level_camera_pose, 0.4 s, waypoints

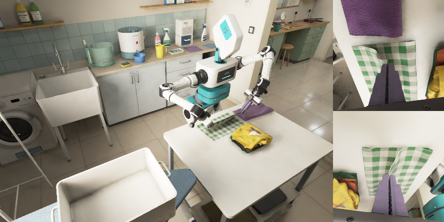R 279 852 1035, 46 78 42, -49 -18 85, 2. L 546 852 1189, -36 93 7, 48 25 -84, 2. Base. Camera 952, -1 57 82, 100 3 0
R570713509546578542451482585002 L636713547464593507548525416002 B500500500

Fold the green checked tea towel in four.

R573721503548578541451485586001 L639721542464593507548525416000
